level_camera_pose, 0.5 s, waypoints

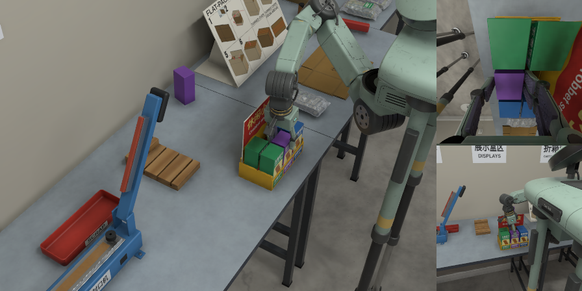R 203 1178 1309, 12 97 20, -85 -1 53, 53. Base. Camera 2098, 1 68 74, 100 -1 0
R551795577512597520415499553053 B500500500

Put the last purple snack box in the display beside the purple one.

R549768579508598519415497553053
